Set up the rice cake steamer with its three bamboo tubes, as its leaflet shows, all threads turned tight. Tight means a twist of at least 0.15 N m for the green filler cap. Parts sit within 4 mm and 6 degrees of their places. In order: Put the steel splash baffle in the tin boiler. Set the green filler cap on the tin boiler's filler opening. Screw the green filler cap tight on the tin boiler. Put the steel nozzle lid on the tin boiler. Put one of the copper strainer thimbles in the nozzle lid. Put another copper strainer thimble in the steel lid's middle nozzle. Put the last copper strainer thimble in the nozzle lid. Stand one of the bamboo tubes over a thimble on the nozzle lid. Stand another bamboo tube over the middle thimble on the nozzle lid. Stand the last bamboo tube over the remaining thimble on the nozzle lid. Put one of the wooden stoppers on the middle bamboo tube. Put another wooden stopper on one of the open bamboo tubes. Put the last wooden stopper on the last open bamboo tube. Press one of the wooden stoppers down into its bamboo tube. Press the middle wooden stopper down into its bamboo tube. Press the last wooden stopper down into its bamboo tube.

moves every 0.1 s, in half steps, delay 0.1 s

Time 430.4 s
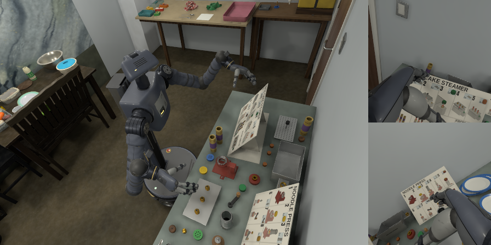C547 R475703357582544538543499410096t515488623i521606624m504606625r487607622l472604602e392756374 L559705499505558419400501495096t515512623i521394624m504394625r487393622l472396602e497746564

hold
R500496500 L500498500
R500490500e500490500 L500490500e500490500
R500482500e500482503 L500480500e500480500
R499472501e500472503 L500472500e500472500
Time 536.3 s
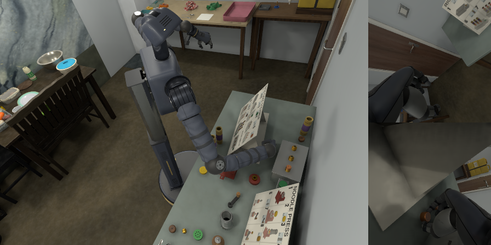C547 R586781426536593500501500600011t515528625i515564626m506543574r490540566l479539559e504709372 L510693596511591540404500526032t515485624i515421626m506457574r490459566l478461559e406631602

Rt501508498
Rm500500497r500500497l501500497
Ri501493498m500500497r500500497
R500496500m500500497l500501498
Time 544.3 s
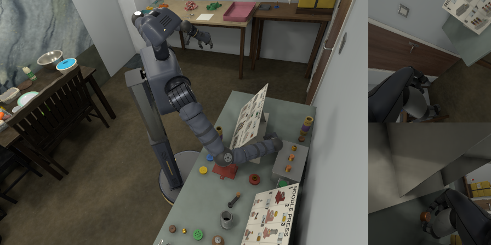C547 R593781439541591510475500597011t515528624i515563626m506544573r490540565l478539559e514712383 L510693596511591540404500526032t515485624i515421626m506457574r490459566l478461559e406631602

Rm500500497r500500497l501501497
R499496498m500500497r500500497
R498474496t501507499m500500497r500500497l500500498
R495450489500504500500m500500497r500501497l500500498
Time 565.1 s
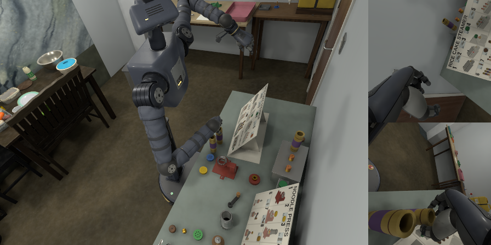C547 R515753456541591512473500596023t515520624i515572626m507544574r490540566l479540559e449706373 L568675538532591527435500576032t515485624i515421626m506457574r490459566l478461559e484614601

Rt502514498i502486497
Rm500500497r500500497
R501496498t501514497m500500497r500500497l501501498
R503474495i501486497m500500497l501501498
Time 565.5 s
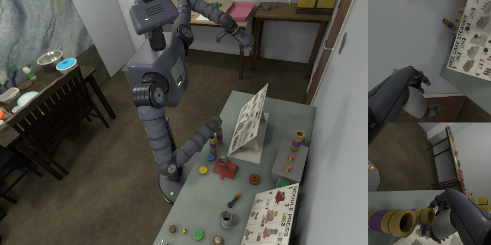C547 R515753456541591511473500596021t515522624i516571625m507544570r490540562l479540556e449706373 L568675538532591527435500576032t515485624i515421626m506457574r490459566l478461559e484614601

R507448488m500500497r500500497l500501498
R517432468500504500500
R528426445500506500500m500500497r500501497l500500498e512476465
R535426434500506500500
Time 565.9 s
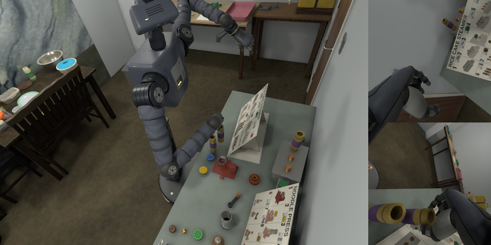C547 R518741451541591511475500597021t515522624i515571625m507544567r490540559l479541554e451703369 L568675538532591527435500576032t515485624i515421626m506457574r490459566l478461559e484614601

R537430431500508500500m500500497r500501498l500501498
R538432429500508500500
R539432428500508500500m500501498r499501499l500501498
R538432429500508500500
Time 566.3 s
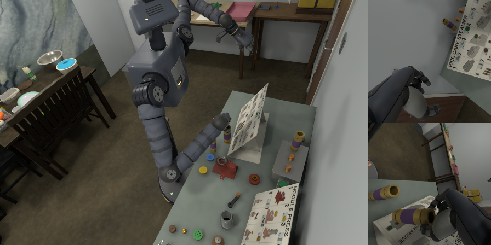C547 R526725435542591509480500598021t515522624i515571625m507544564r490541557l478542552e454696360 L568675538532591527435500576032t515485624i515421626m506457574r490459566l478461559e484614601

R538432429500508500500
R538432429499506502500r500502499
R540434429499506502500
R544436431500508500500
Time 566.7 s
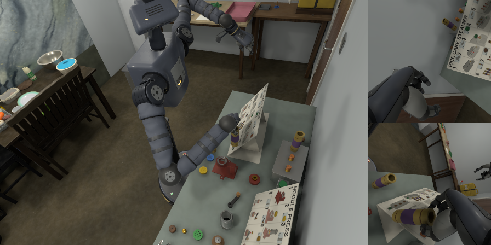C547 R534710420542591506485500599022t515522624i515571625m507545563r490543556l478542551e458687352 L568675538532591527435500576032t515485624i515421626m506457574r490459566l478461559e484614601

R550440432500508500500
R564452440498508499500
R581468450498510499500
R594490468500510500500
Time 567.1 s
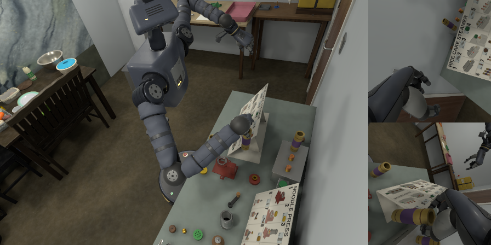C547 R547698405542591504492500600022t515522624i515571625m507545563r490543556l478542550e464680348 L568675538532591527435500576032t515485624i515421626m506457574r490459566l478461559e484614601

R602508482500508500500
R605520493498508499500
R603524496498508499500
R602526498498508499500
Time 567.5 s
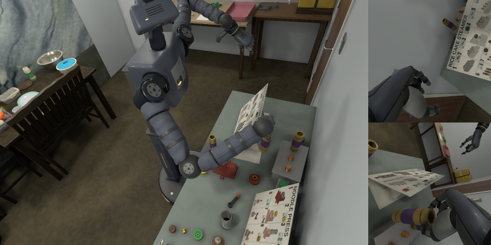C547 R569700401542591501498500600022t515522624i515571625m507545563r490543556l478542550e479679355 L568675538532591527435500576032t515485624i515421626m506457574r490459566l478461559e484614601

R602526498499508497500
R600528497499508497500
R595528496498508499500
R583526498498506499500
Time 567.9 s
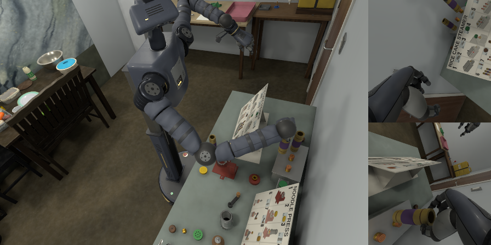C547 R589705400542591499503499600022t515522624i515571625m507545563r490543556l478542550e495676365 L568675538532591527435500576032t515485624i515421626m506457574r490459566l478461559e484614601

R564524499499506497500
R539526498
R517524499498502499500
R504516500
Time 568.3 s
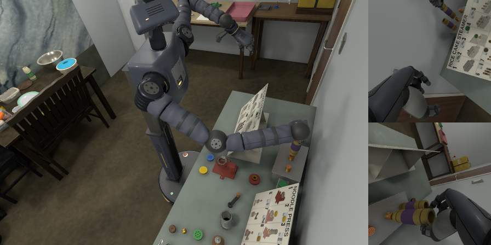C547 R603712400542591497507500600022t515522624i515571625m507545563r490543556l478542550e506671375 L568675538532591527435500576032t515485624i515421626m506457574r490459566l478461559e484614601

hold
hold
hold
R498514499
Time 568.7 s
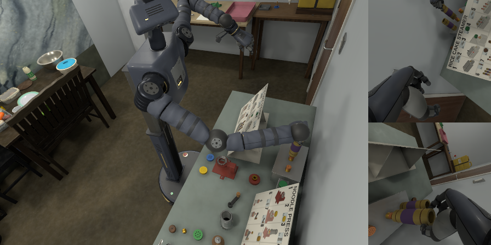C547 R604713400542591497507500600022t515522624i515571625m507545563r490543556l478542550e507671377 L568675538532591527435500576032t515485624i515421626m506457574r490459566l478461559e484614601

R499526497
R498530499
R500526500
R500524500
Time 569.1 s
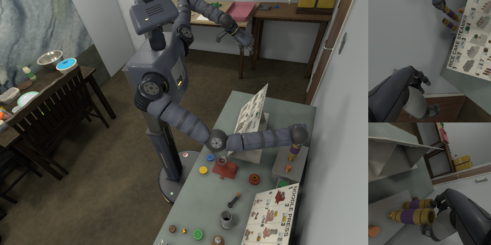C547 R603718400542591497507500600022t515522624i515571625m507545563r490543556l478542550e507672378 L568675538532591527435500576032t515485624i515421626m506457574r490459566l478461559e484614601

R500522500
R499522502t499514497
R500522500
R498524499
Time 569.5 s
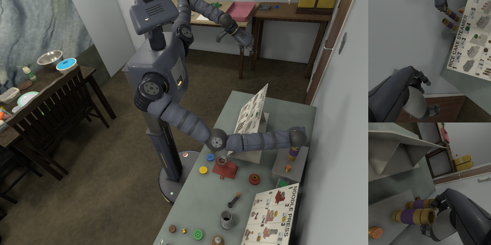C547 R604723400542591497507500600022t514522624i515571625m507545563r490543556l478542550e507673379 L568675538532591527435500576032t515485624i515421626m506457574r490459566l478461559e484614601

R498522499
R500512500
hold
hold
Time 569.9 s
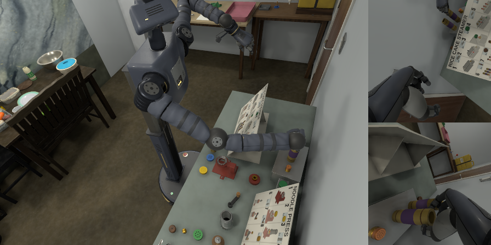C547 R604727400542591497507500600021t514522624i515571625m507545563r490543556l478542550e507674381 L568675538532591527435500576032t515485624i515421626m506457574r490459566l478461559e484614601

Rt502513497
Rt502510498i502489498
Rt501503500i501496500
R500500500t500499500i500501500
Rt500498500i500502500
Rt500497500i500503500
Rt500496500i500504500
Rt500495500i500507500m500499505r500498503l500498504
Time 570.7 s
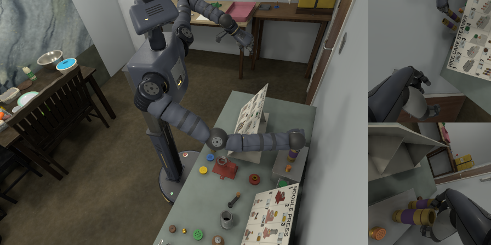C547 R604727400542591497507500600026t514519624i515573625m507545563r490543556l478542550e507674381 L568675538532591527435500576032t515485624i515421626m506457574r490459566l478461559e484614601

Rt501496500m500499506r500499503l500499503
Ri500503500m500500506r500498506l501498506
R498494499m500500506r500499503l501499503
R492474502m500500505l500500502
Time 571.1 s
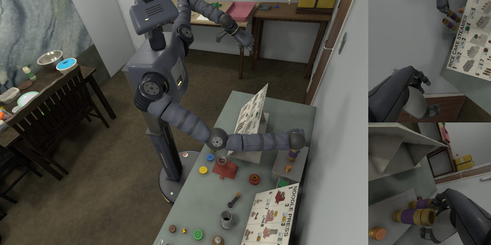C547 R604727400542591497507500600033t514514624i515580625m507544568r490542560l478540554e507674381 L568675538532591527435500576032t515485624i515421626m506457574r490459566l478461559e484614601

R483456506500498500500m499499504r500500502l500500502
R455452517500492500500
R423456531500490500500i500501500m500500501r500500502
R406464537502488501500r500500502l500500502e434532447
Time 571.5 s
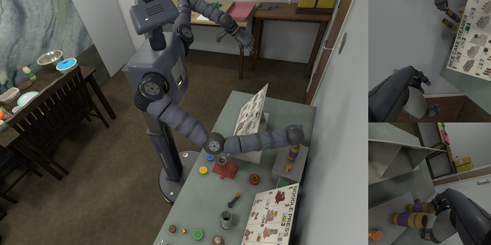C547 R599719402542591498505500600033t515514624i515580625m506543574r490541563l478540557e503676375 L568675538532591527435500576032t515485624i515421626m506457574r490459566l478461559e484614601

R405468539502486501500r500500502
R406472540502486501500l501500501
R407474538501486503500r500499501
R406476537501486503500r500499501
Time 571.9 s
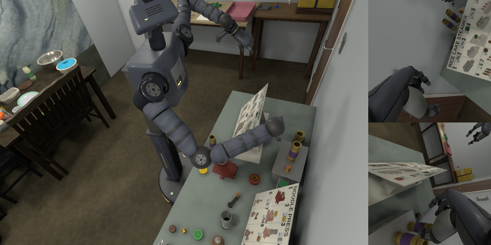C547 R578712410543590502495500600034t515514624i515580625m506544574r490541565l478539559e489683365 L568675538532591527435500576032t515485624i515421626m506457574r490459566l478461559e484614601

R405480539501486503500
R404492540502486501500
R404508540502486501500
R407524538501486503500
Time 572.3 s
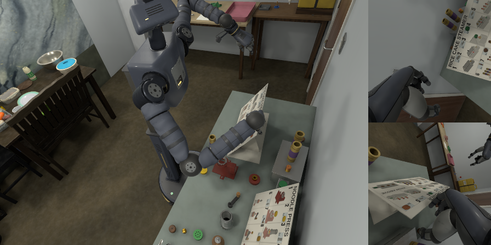C547 R557708419542591506485500599034t515514624i515580625m506544574r490540566l479539559e478686359 L568675538532591527435500576032t515485624i515421626m506457574r490459566l478461559e484614601

R411536535499486502500
R414546535500486500500
R417552534502486501500
R418554532502488501500
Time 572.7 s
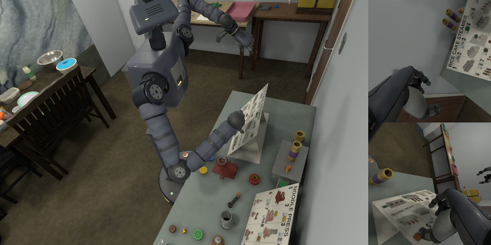C547 R537715427540591510475501597034t515514624i515580625m506544574r490540566l479539559e465690357 L568675538532591527435500576032t515485624i515421626m506457574r490459566l478461559e484614601

R418556532499488502500
R417556534499486502500
R418556535502486501500
R423556531502488501500
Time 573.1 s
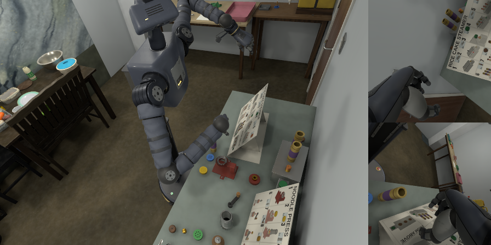C547 R519727435539591514465501594034t515514624i515580625m506544574r490540566l479539559e453693357 L568675538532591527435500576032t515485624i515421626m506457574r490459566l478461559e484614601

R431556529500488500500
R454552519500490500500
R476544509
R492524502499498502500
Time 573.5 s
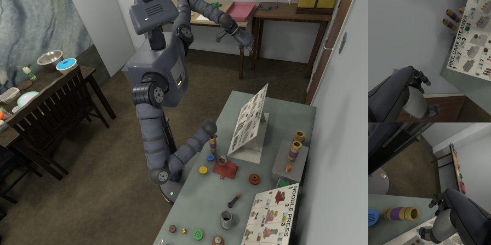C547 R505739441537591517457500590034t515514624i515580625m506544574r490540566l479539559e444695358 L568675538532591527435500576032t515485624i515421626m506457574r490459566l478461559e484614601

hold
R500500500
R500500500
R500502500t500503500i500497500
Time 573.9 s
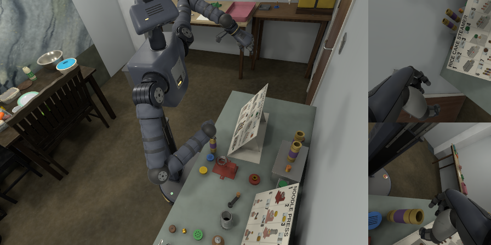C547 R504743441536591517457500590034t515514624i515580625m506544574r490540566l479539559e443695358 L568675538532591527435500576032t515485624i515421626m506457574r490459566l478461559e484614601

R503518499t501505500i501495500
R503532499t500502500i500497500
R502536501t500505500i500495500
R500534500t500503500
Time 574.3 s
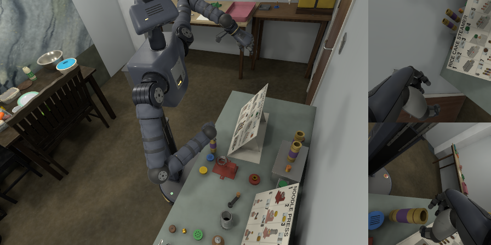C547 R504747441536592517457500590028t515517624i515576625m506544574r490540566l479539559e443696359 L568675538532591527435500576032t515485624i515421626m506457574r490459566l478461559e484614601

R498526499t500504500i500495500
R498518499t500504500i500495500
R500510500i500499500
Ri500496499
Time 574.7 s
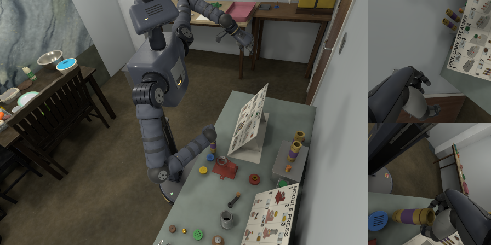C547 R504753441536591517457500590023t515521624i515573626m506544574r490540566l479539559e442697360 L568675538532591527435500576032t515485624i515421626m506457574r490459566l478461559e484614601

Rt501508499i501491498m500500498r500501498l500500498
Rt501513497i502485497m500500497r500500497
Rm500500497r500500497l501500497
Rt501514497i502485497m500500497r500500497
R500496500m500500497r500500497l501500498
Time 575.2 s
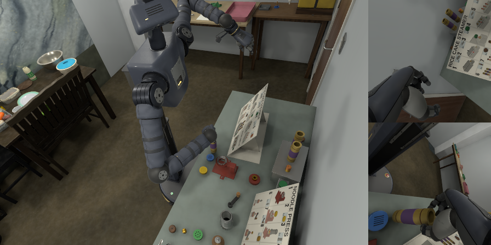C547 R504753441536591517457500590021t515522624i515571625m507544571r490540563l479540557e442697361 L568675538532591527435500576032t515485624i515421626m506457574r490459566l478461559e484614601

R502474497m500500497r500500497l500500498
R508450491500502500500m500500497r500500497l500500498
R522434476500506500500
R537426462500508500500t501515497m500500497r500501497l500501498e513478475
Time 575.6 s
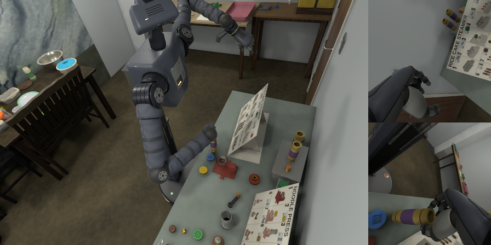C547 R505747440537592517457500590021t515521624i515571625m507544568r490540560l479540554e443696359 L568675538532591527435500576032t515485624i515421626m506457574r490459566l478461559e484614601

R546426451500510500500
R551430446500510500500m500500497l500501498
R550432444500510500500
R551432446500512500500m500501498r499501499l500501499
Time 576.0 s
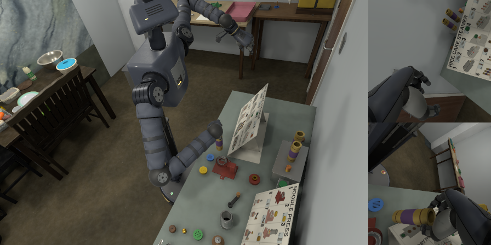C547 R514731430538591514464500593021t515522624i515571625m507544565r490541557l479541552e447690353 L568675538532591527435500576032t515485624i515421626m506457574r490459566l478461559e484614601

R551432446500512500500
R549432445500512500500
R550432444500512500500r500502499
R552432445500512500500
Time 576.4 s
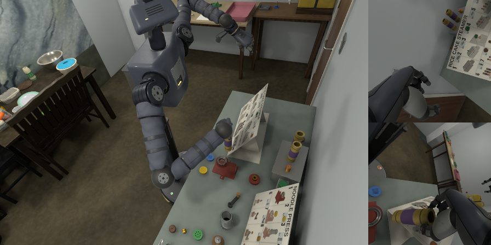C547 R525716418539591511472500596022t515522624i515571625m507545563r490542556l478542551e452683348 L568675538532591527435500576032t515485624i515421626m506457574r490459566l478461559e484614601

R555436447500512500500
R560440447500512500500
R569452448500512500500
R578468451498512499500
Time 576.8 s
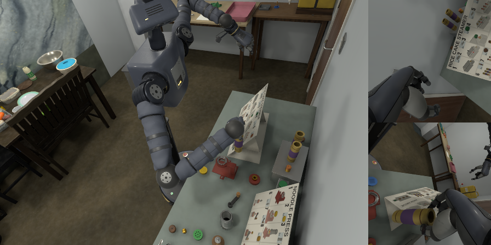C547 R537702406540592508481500598022t515522624i515571625m507545563r490543556l478542551e459678345 L568675538532591527435500576032t515485624i515421626m506457574r490459566l478461559e484614601

R587490459498512499500
R593506465500512500500
R595516470500512500500
R594524472498512499500
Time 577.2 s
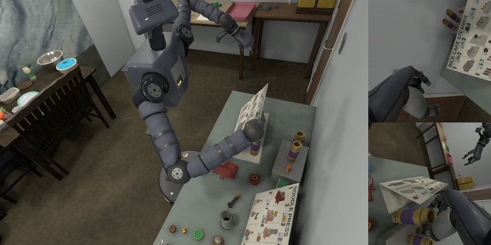C547 R556699396540592505490499599022t515522624i515571625m507545563r490543556l478542551e471676349 L568675538532591527435500576032t515485624i515421626m506457574r490459566l478461559e484614601

R593528474498512499500
R593526474499512497500
R590526474499512497500
R584528476498512499500
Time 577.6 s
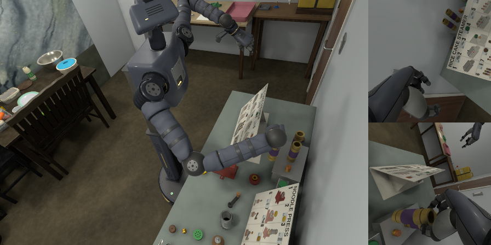C547 R577704390540592501499499600022t515522624i515571625m507545563r490543556l478542551e486675356 L568675538532591527435500576032t515485624i515421626m506457574r490459566l478461559e484614601

R573526479498510499500
R559524484499508497500
R536524491
R515524495498504499500
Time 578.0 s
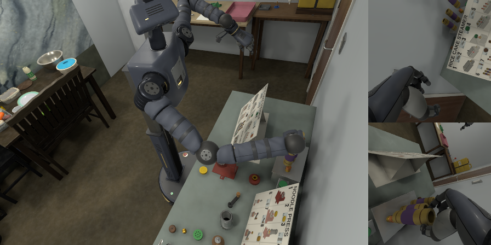C547 R593710385540592498506499600022t515522624i515571625m507545563r490543556l478542551e498671365 L568675538532591527435500576032t515485624i515421626m506457574r490459566l478461559e484614601

R502516497
hold
hold
Rt502515497i501486497
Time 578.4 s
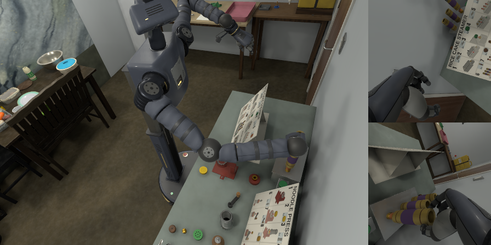C547 R595713384540592497508500600022t515522624i515571625m507545563r490543556l478542551e499672366 L568675538532591527435500576032t515485624i515421626m506457574r490459566l478461559e484614601

R500502500
R500512500
R500524500
R500528500
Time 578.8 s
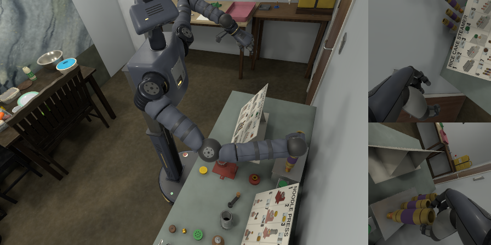C547 R595714384540591497508500600021t516522624i515571625m507545563r490543556l478542551e499672367 L568675538532591527435500576032t515485624i515421626m506457574r490459566l478461559e484614601

R500526500
R499524502
R500522500
R500522500
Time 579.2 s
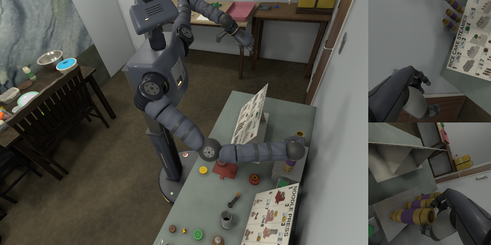C547 R595720384540592497508500600021t516522624i515571625m507545563r490543556l478542551e500674368 L568675538532591527435500576032t515485624i515421626m506457574r490459566l478461559e484614601

R500524500
R500524500
R499520502
R497512501t500514497
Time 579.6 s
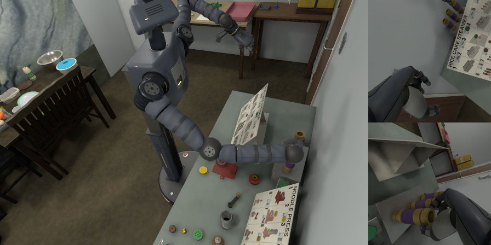C547 R595725384540591497508500600021t516522624i515571625m507545563r490543556l478542551e500675370 L568675538532591527435500576032t515485624i515421626m506457574r490459566l478461559e484614601

hold
R499502497502500501500
R501502498
R501502498500500500500
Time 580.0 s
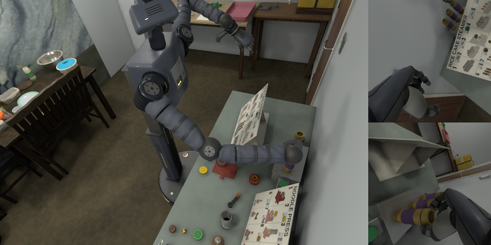C547 R595727385540592498508499600021t515522624i514571625m507545563r490543556l478542551e500675371 L568675538532591527435500576032t515485624i515421626m506457574r490459566l478461559e484614601

R500502500
hold
Rt501511498i502489498
Rt500504499i500496499
R501500498t500499500i500501500
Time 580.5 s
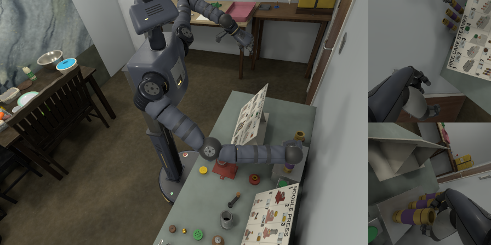C547 R595727385540591498508499600022t515522624i515571625m507545563r490543556l478542551e500675371 L568675538532591527435500576032t515485624i515421626m506457574r490459566l478461559e484614601

Rt500498500i500502500
Rt500497500i500503500
R500498500t500496500i500504500
Rt500494500i500507500m500499505r500498504l501498502
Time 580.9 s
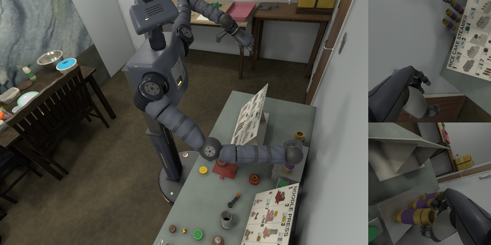C547 R595727384540592498508499600026t514519624i514574625m507545563r490543556l478542551e500675371 L568675538532591527435500576032t515485624i515421626m506457574r490459566l478461559e484614601

Ri501505500m500499506r500499503l501497503
Rm500500506r500498507l500498505
R500496500m500500506r500500504
R500474500500504500500m500500505r500500504l500500503
